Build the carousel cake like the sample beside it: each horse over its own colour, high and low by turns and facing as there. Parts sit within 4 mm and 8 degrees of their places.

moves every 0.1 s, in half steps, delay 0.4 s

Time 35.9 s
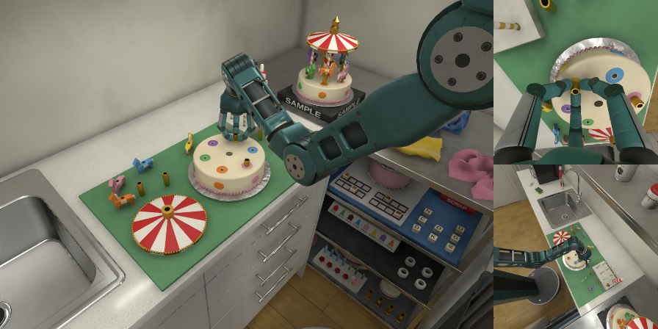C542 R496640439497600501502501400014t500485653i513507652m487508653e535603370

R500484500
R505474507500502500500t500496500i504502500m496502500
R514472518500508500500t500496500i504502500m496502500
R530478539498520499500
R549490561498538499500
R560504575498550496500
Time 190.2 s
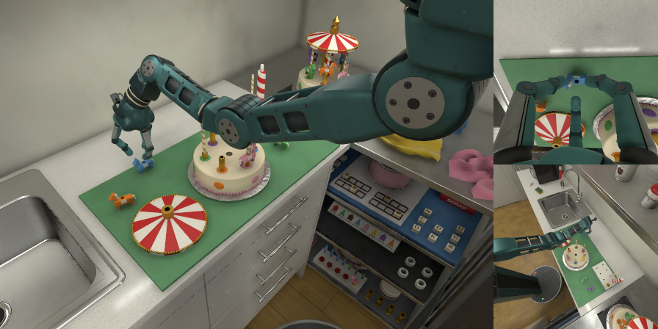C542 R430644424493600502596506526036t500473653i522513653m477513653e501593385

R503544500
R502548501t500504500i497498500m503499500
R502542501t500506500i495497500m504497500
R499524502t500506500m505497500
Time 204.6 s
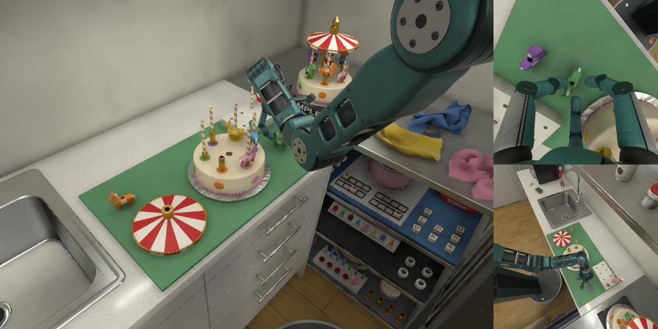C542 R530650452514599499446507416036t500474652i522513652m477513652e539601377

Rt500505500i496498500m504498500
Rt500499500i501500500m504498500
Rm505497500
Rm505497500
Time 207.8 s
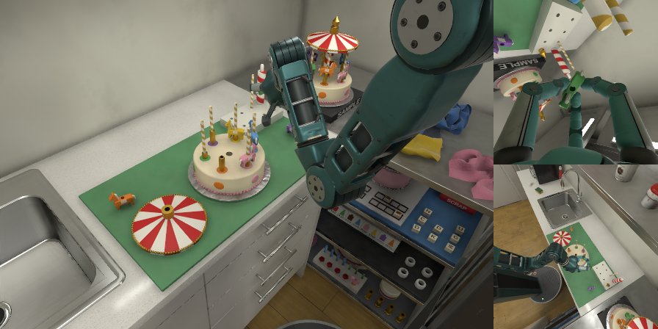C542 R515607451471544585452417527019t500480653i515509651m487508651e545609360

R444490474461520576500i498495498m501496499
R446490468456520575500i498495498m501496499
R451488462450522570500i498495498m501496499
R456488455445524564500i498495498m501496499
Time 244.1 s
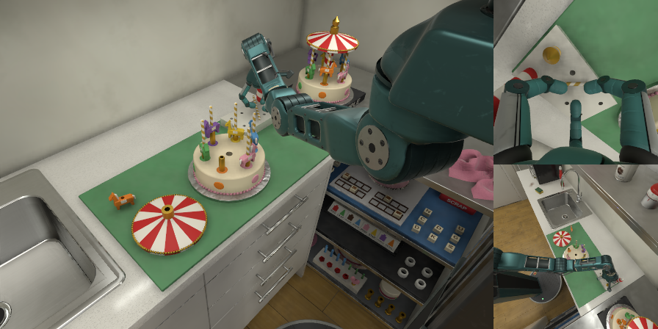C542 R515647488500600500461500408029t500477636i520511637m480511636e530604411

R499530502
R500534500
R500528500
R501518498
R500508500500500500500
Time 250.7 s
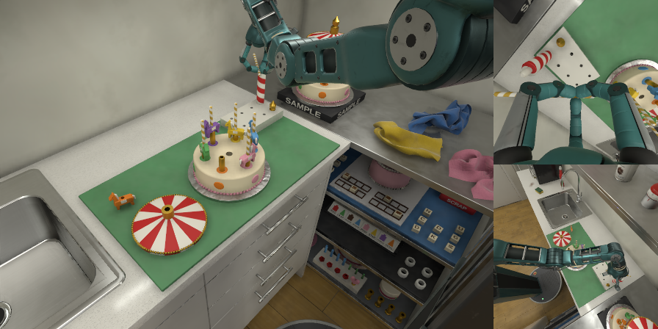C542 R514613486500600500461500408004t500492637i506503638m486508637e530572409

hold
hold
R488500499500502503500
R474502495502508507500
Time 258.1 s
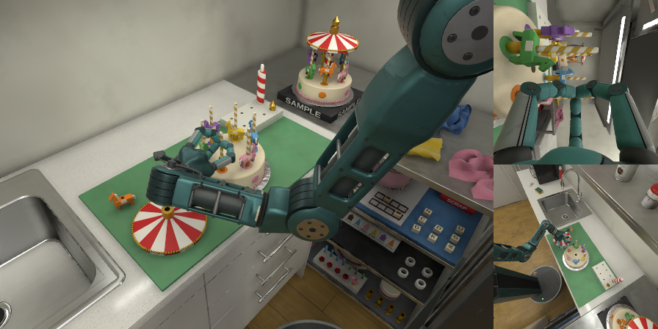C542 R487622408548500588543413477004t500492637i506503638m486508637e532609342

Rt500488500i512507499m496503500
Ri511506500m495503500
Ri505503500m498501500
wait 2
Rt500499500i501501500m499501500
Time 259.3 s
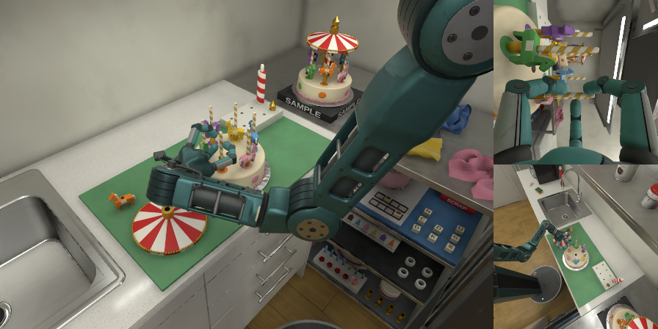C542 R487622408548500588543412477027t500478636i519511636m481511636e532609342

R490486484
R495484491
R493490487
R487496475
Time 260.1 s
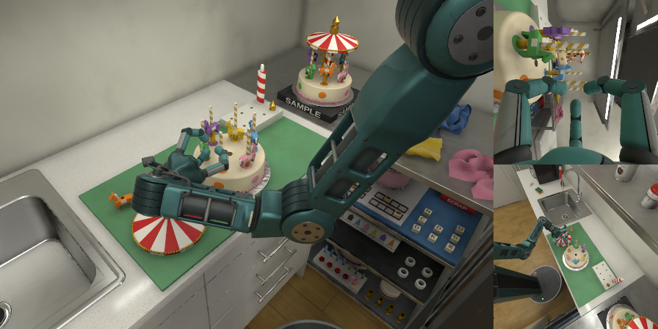C542 R483620400548500588543412477027t500478636i519511636m481511636e529608340

hold
hold
hold
Rt500498503i502501503m498501503
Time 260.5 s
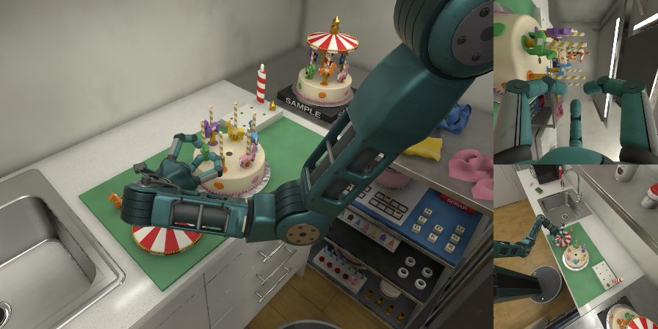C542 R480620395548500588543412477027t500478636i519511636m481511636e526607339

Rt500485512i513508512m487508512
Rt500465518i533519518m467519518
Rt500448512i545526512m454526512
Rt500457504i539523503m461523503
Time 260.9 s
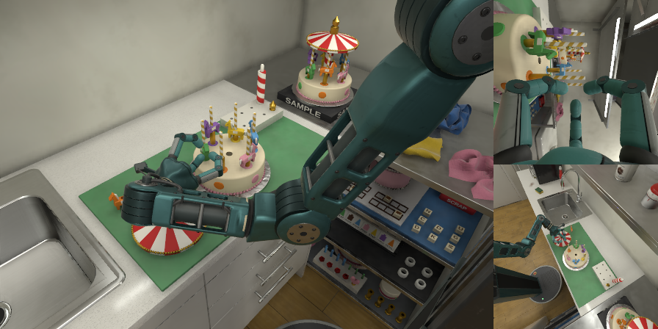C542 R480620395548500588543412477027t500478636i519511636m481511636e526607339

Rt500474498
hold
hold
hold
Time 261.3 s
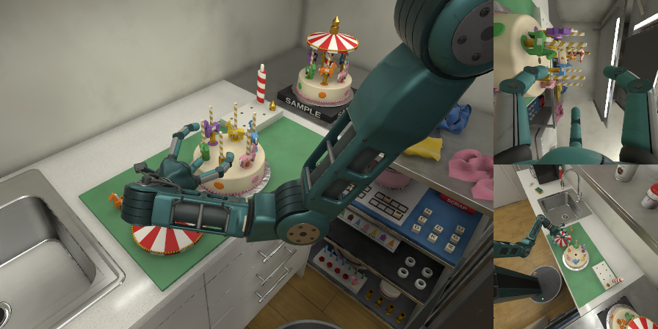C542 R480620395548500588543412477117t500433655i558533655m442534655e526607339

R489498501t500510500i495497500m504498500
R475496506496498502500t500513500i490494500m509495500
R455494508485490506500t500511500i490494500m510494500
R443494511474480507500t500507499i490494499m509495499
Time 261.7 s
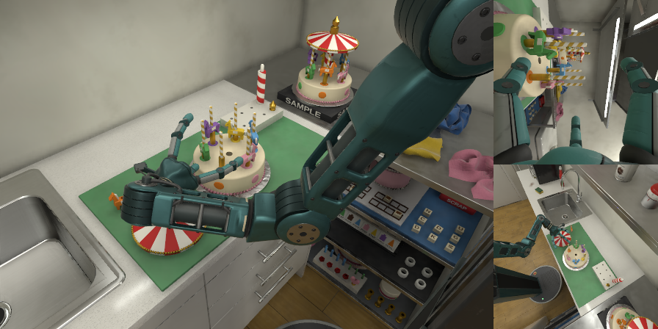C542 R480620395548500588543412477148t500416653i572542652m428542653e526607339

R436492511465460496500t500504500i490494500m509495500
R437490509463442479500t500504500i490494500m509495500
R444492507471432462500t500505500i489494500m510494500
R449492506481430452500t500507500i490494500m510494500
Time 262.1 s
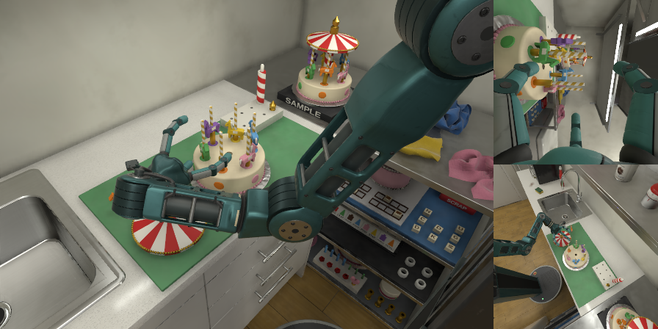C542 R474619396544507590546412485126t500429653i562536653m438536653e523605339

R455496505489432446500t500508500i490494500m510494500
R458494502496434441500t500508500i490494500m510494500
R459494501501436437500t500508500i490494500m510494500
R460494499505438435500t500509500i490494500m510494500
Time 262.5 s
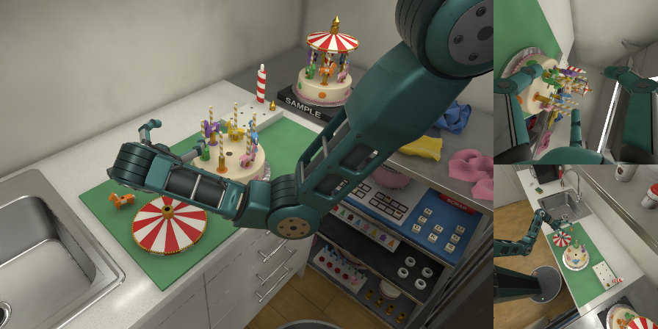C542 R462618398515523596533407517106t500435653i551529652m447530653e523605341

R463496499509438436500t500508500i490494500m511494500
R466496498511438437500t500511500i489494500m511494500
R466494498517438440500t500512500i490494500m511494500
R462494496520436442500t500512500i495497500m505497500
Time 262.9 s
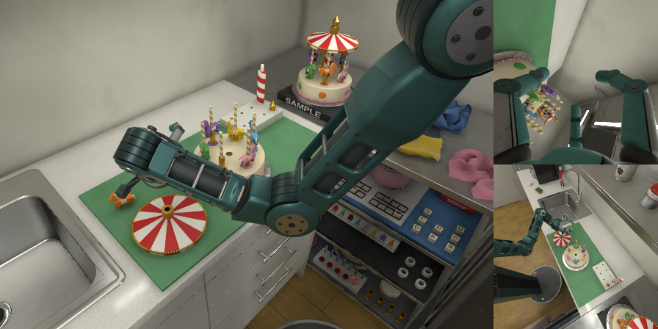C542 R451617398476530592476406524078t500446653i537521653m461522653e523605342

R465496493523434444500t500513500i497498500m505497500
R466494491523434444500t500507499m502499499
R468494492523434444500i494496498m507496498
R468492492520434445500t500503500i499500500m501499500
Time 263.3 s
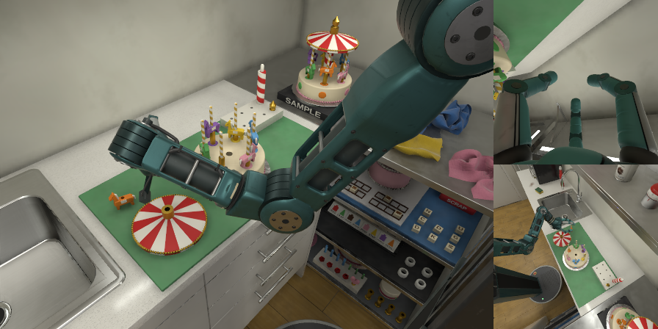C542 R444616398455536582438422500053t500458653i526515653m472516653e520604343

R469494491514434443500t500501500i499499500m501499500
R469492491507436439500t500505499i496498499m504498499
R471492492492448433500t500503500i502501500m499501500
R475494493480464426500t500503499i498499499m502499499
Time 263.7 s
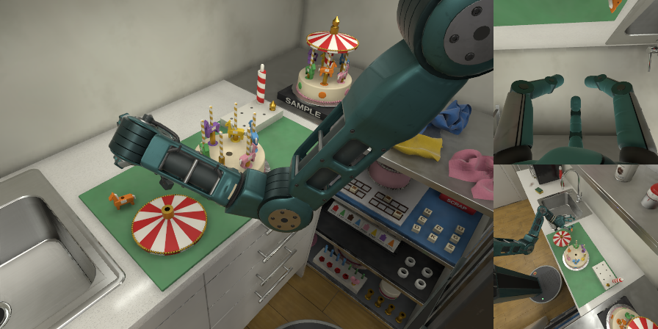C542 R435615395436548560423458451036t500469652i521512652m479512652e520604343

R476494491472474425500t500500501i503502501m497502501
R476494491470480428500
R479494491473486438500t500500501
R483494492477492449500
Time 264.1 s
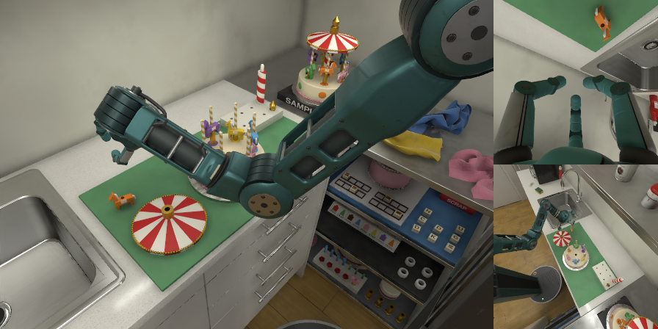C542 R430614393444575535438490422032t500473652i520512652m480512652e512599347

R489498494484496465500
R494498495489498479500
hold
R500500500500500497500
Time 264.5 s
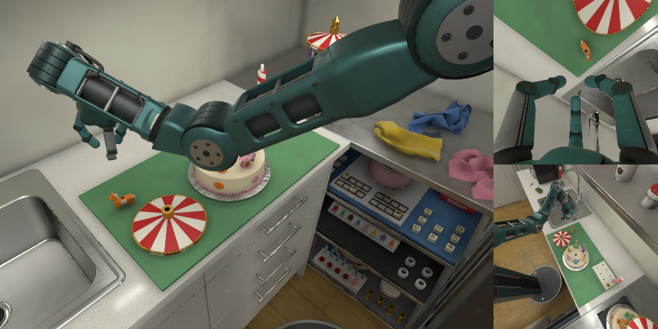C542 R426614391479597515446501416035t500473653i522513652m478513652e490579354

hold
hold
hold
R500506500e499506502
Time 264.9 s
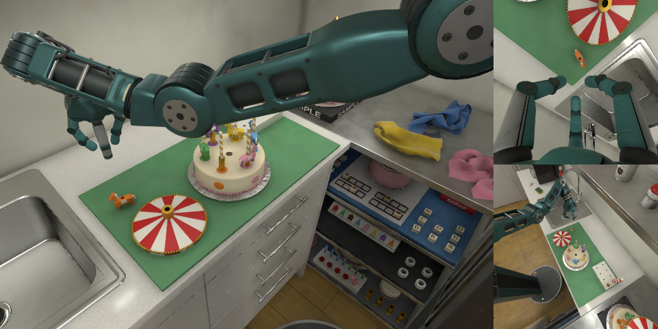C542 R425613390497600506448503415035t500474653i522513652m478513652e482564356

R500518500e499516502
R500532500e499530502
R500546500e500540500
R500550500e500542500
R500544500e500540500
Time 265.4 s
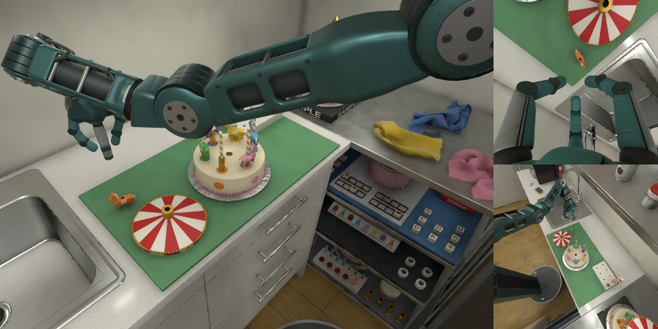C542 R425614390497600506448504415035t500474653i522513652m478513652e482564356

R500540500e499538502
R500538500e499538502
R500538500e499540502
R500538500e499542502
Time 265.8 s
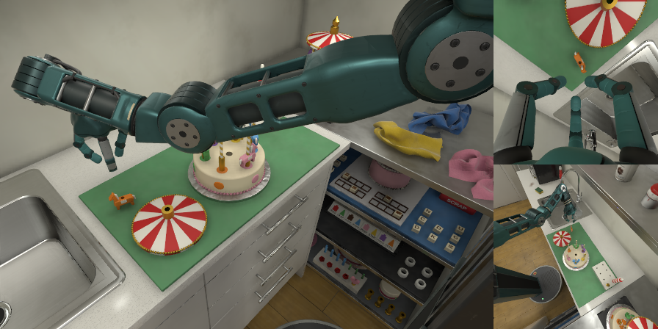C542 R425622390497600506448504415035t500474653i522513652m478513652e482572356

R500540500e499542502
R500540500e499542502
R500542500e499542502
R500542500e499542502
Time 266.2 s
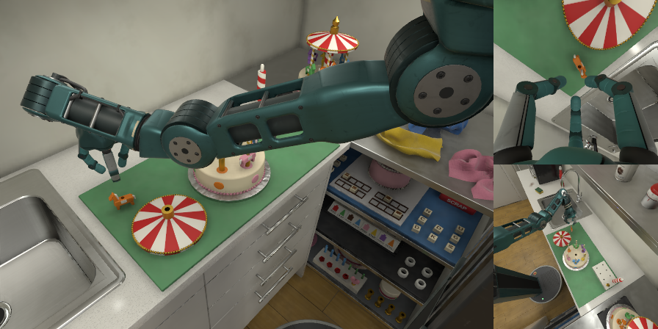C542 R425632390497600506448504415035t500474653i522513652m478513652e482580356

R500534500e499540502
R500520500e499532502
hold
hold
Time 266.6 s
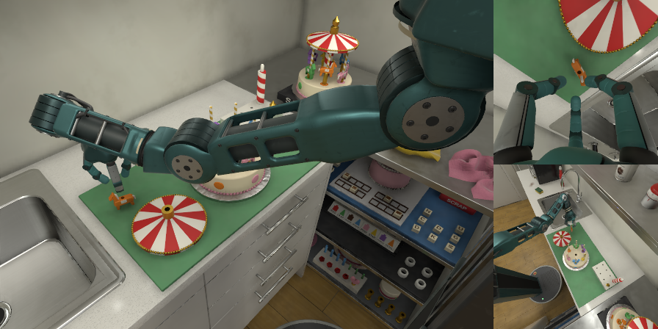C542 R425640390497600506448504415035t500474653i522513652m478513652e482588356

R502500501
hold
hold
R500514500
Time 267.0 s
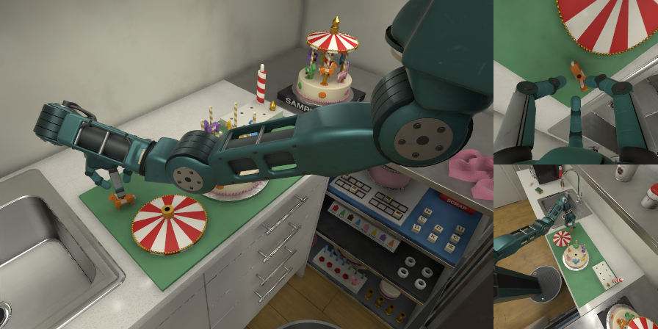C542 R425644390497600506448504415035t500474653i522513652m478513652e481595356

R503528500498498499500
R503544500
R503550500t500503500i498499500m502499500
R501544498t500506500i496498500m504498500
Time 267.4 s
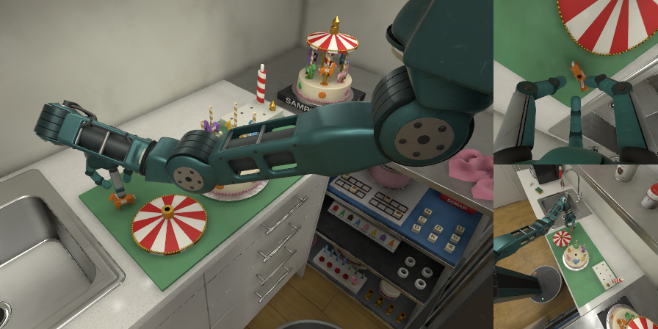C542 R425644390497600506448504415035t500474653i522513652m478513652e482595356

R500526500i496497500m504497500
R497510500t500506500i496497500m504497500
Rt500506500i495497500m504497500
R500500500t500506500i499500500m505497500
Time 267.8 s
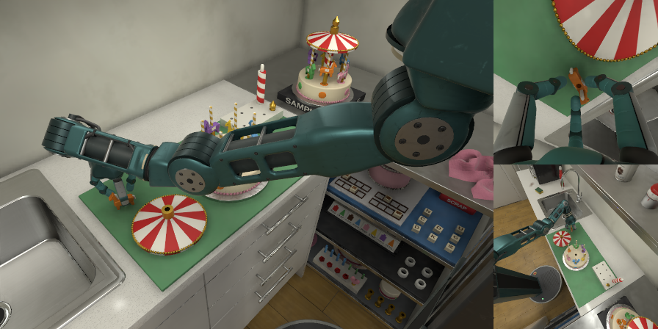C542 R426653390497600506449503414033t500476653i522512653m478513652e482596356

Rt500500499m505497500
Rm505497499
Rm506497499
Rt500499500m506497499
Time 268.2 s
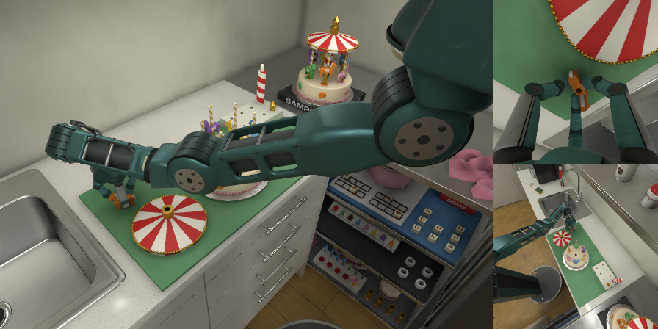C542 R425655390497600506449503414022t500482653i518510653m483510653e482595356

Rm506497499
Rm506497499
Rt500502500i495497498m504497498
Rt500505498i491495496m508495495
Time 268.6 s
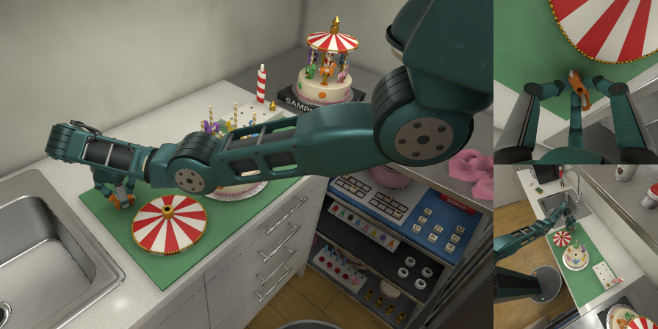C542 R425655390497600506449503414020t500482652i519511653m487508653e482596356

Ri490495496
hold
hold
hold
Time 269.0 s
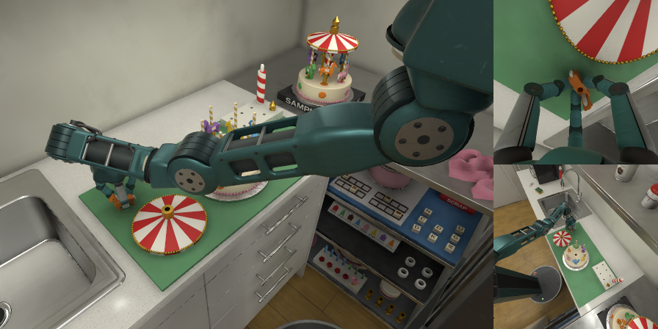C542 R425655390497600506449503414019t500482652i520511653m489506654e482596356

hold
R500490500
R500478500
R500456500
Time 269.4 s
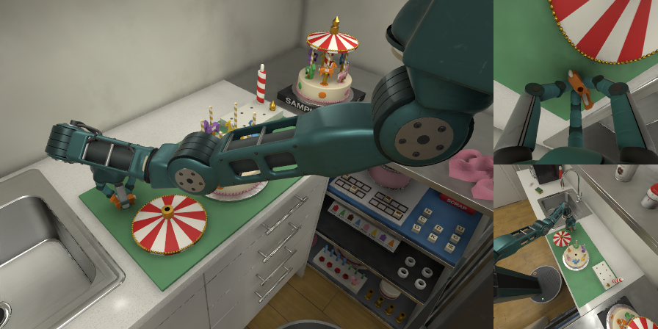C542 R425655390497600506449503414015t500485651i519511653m491505652e482596356

R500442500t500499500i493496497m504498498
R500442500t500499500
R503454500t500501500
R502472501t500501500
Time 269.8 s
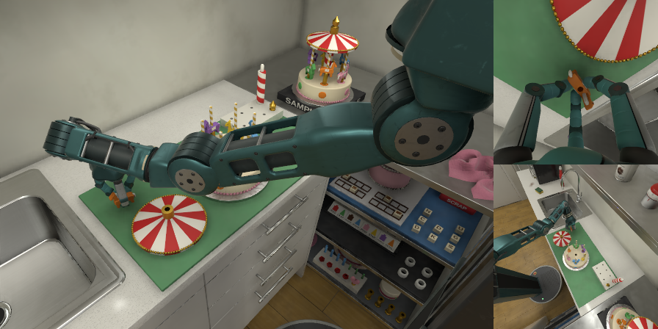C542 R425652390497600506449503414015t500485651i519511653m491505652e482596356

hold
hold
hold
B497500500
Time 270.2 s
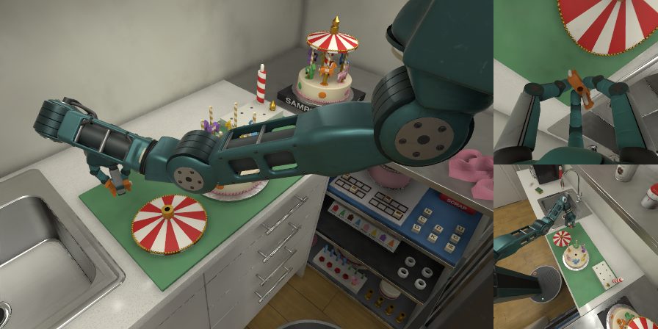C542 R425642390497600506449503414016t500484651i519511653m491505652e482595356

B486500500
B471500500
R505496494 B457500500
B446500499
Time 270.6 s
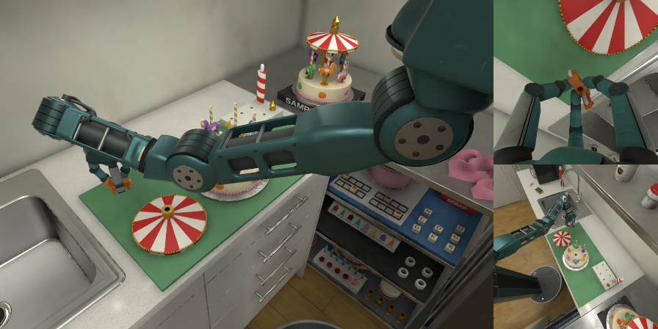C542 R425641390497600506449503414016t500484651i519511653m491505652e481594356

B439500499
B436500499
B439500500
B445500499
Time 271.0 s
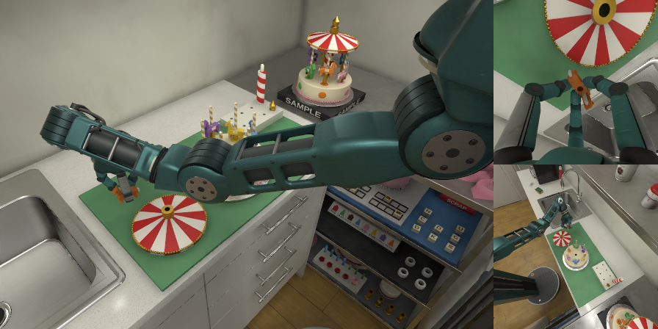C542 R432642384498600505449503414016t500484651i519511653m491505652e488594349

B455500499
B468500500
B484500500
hold
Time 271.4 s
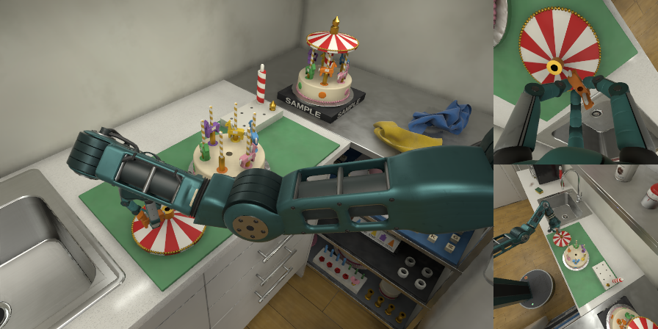C542 R451641365497600506448503414016t500484651i519511653m491505652e506594332

hold
hold
hold
hold
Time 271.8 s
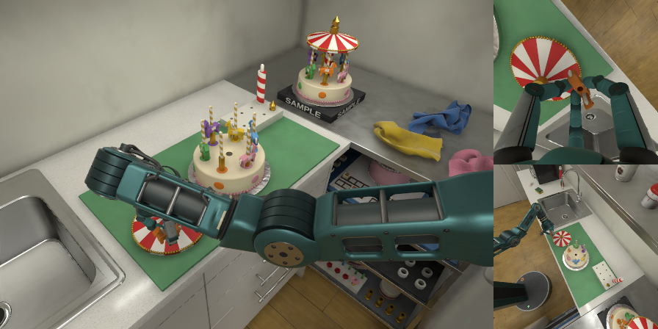C542 R462640355497600506448504414016t500484651i519511653m491505652e517594322

hold
hold
hold
hold
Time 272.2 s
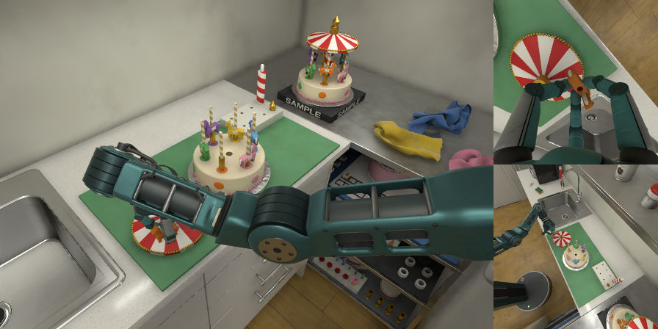C542 R460641356497600506448503414016t500484651i519511653m491505652e516594322

hold
R502496501502500504500
R502496504504502511500
R501494508507504521500
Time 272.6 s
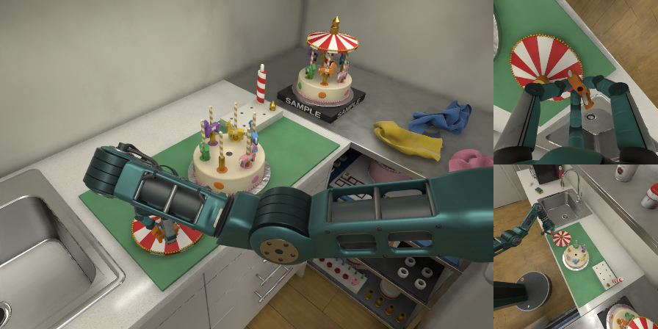C542 R460641356497600506448503414016t500484651i519511653m491505652e516594322

R502494514511506531500
R504490518517512549500
R507488521522518563500
R510486520522524573500
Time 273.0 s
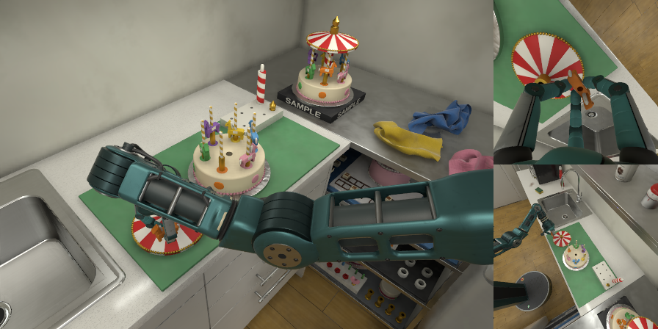C542 R460641356492599508447502415016t500484651i519511653m491505652e518596322

R507486521517528579500
R504484524504536576500
R502480530486544570500
R502476537471548563500
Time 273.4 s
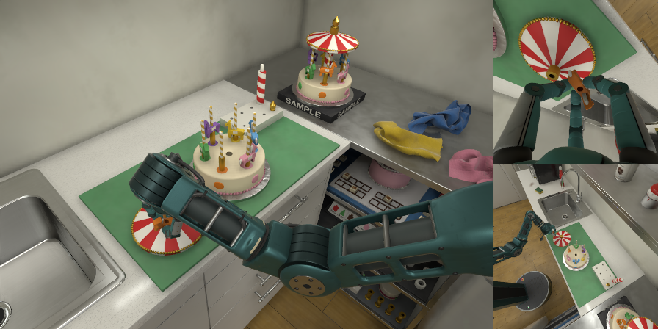C542 R460638361459589522440492420016t500484651i519511653m491505652e528613320

R502476540460548560500
R502472542453548557500t500502499i492495496m505497497
R505472542447546552500i491495496
R507468543440544547500m506497497
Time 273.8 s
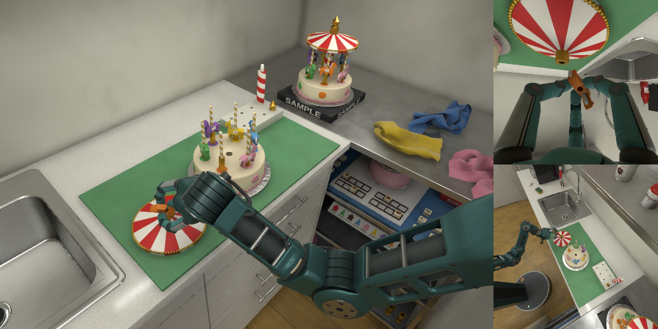C542 R460634366429559538433458439016t500484651i519511653m491505652e543626318

R508468542437544545500
R510468543437544542500
R511468541435542541500
R512468540435542541500
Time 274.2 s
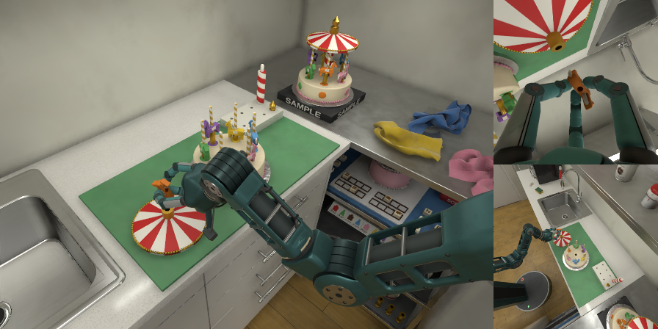C542 R461628375422544545444419482015t500485651i519511653m491505652e545627323

R516466538435542541500
R519468538435542541500
R523466536435544538500
R523466533433546531500
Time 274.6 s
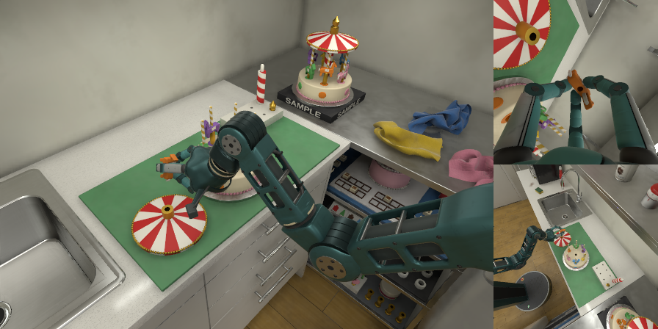C542 R463621384424542550473410535015t500485651i519511653m491505652e545623332

R525466530430546521500
R523470526428546507500
R523474523428546492500
R521474519429544477500
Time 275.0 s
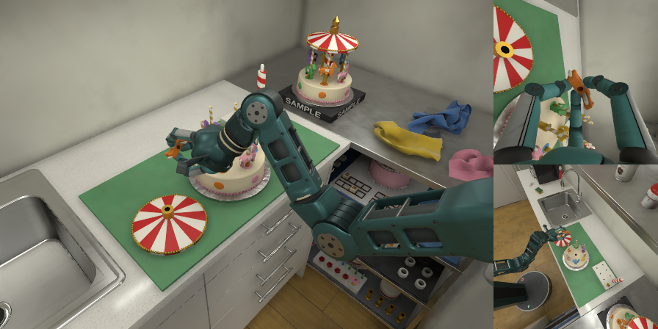C542 R466616390428545552507429570015t500485651i519511653m491505652e547621341

R519478518431544469500
R519480518435546462500
R519480518440550460500
R522480517445556463500
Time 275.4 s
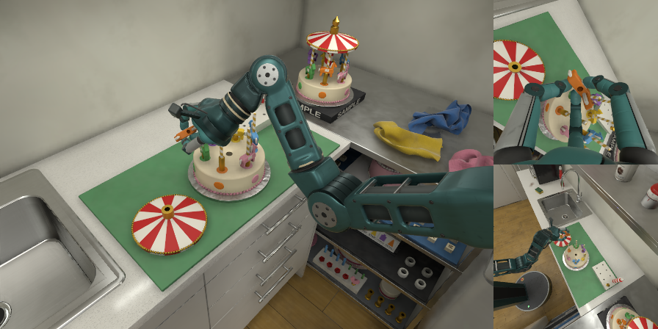C542 R472609396444570545541476588015t500485651i519511653m491505652e546612350

R526480518453564466500
R532484520464566475500
R538486522476564482500
R537504521487550490500
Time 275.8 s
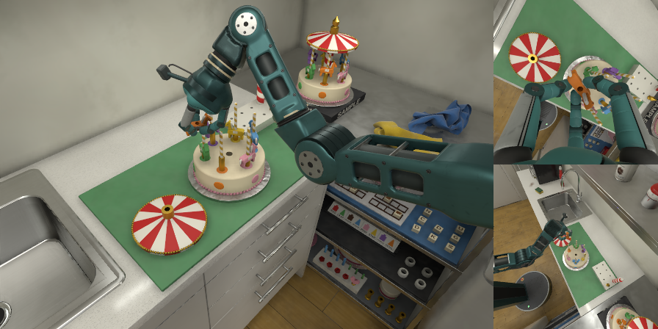C542 R477606399478595520566500575015t500485651i519511653m491505652e538592361

R532520517495532496500
R520526510498516499500
R506518505
R500514500
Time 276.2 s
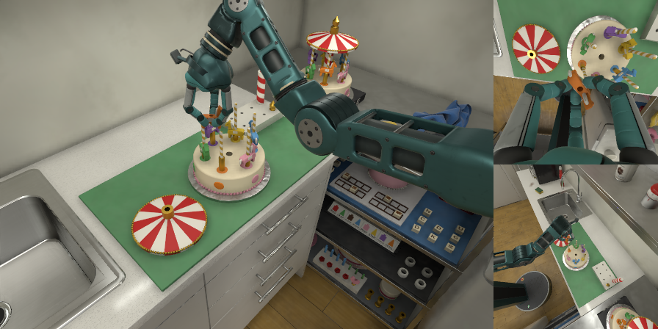C542 R483603402498600503590501543015t500485651i519511653m491505652e537580366

R498512499
hold
R500504500
hold
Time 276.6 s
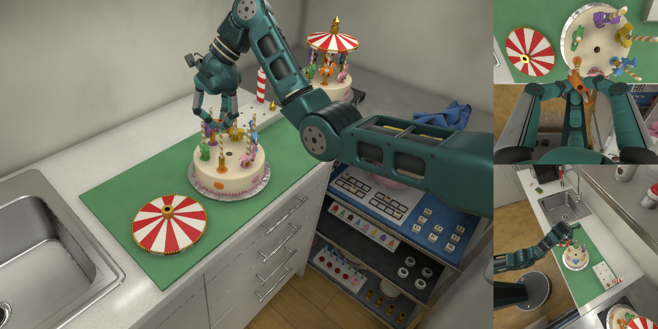C542 R488607405500600500596500528014t500485651i519511653m492505652e540584367

hold
hold
R500500497
R501502496
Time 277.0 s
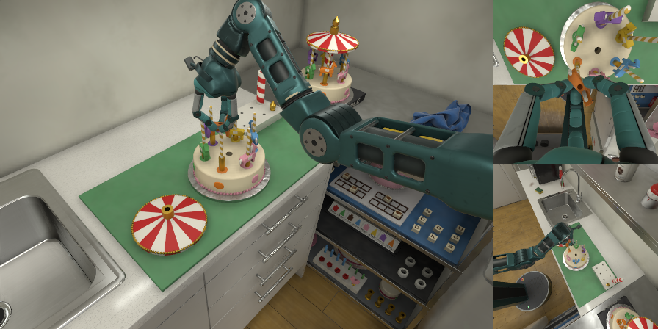C542 R488609405500600500596500529014t500485651i519511653m492505652e540585366

hold
R501504498
R500506500
R500510500
R500514500500502500500
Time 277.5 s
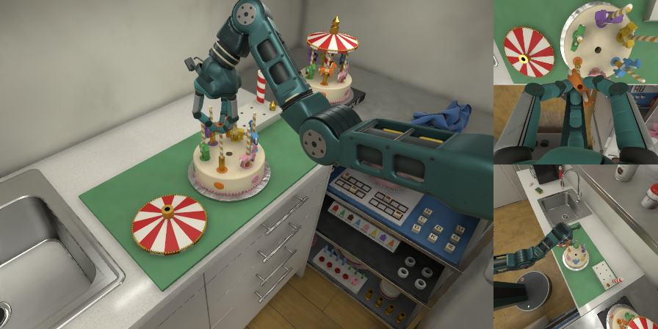C542 R488609404500600500596500529014t500485651i519511653m492505652e540586366

R500520500502504501500
R501532498504506501500
R500544497504506501500
R500556497504508501500
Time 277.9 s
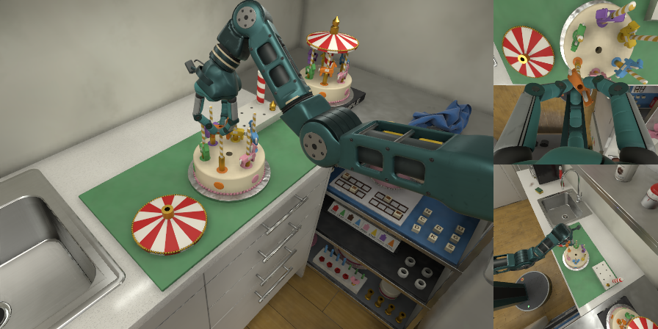C542 R488610404500600500596500529014t500485651i519511653m492505652e540587366

R498560499506510502500
R501552498506508502500
R501534498504506501500
R500520500
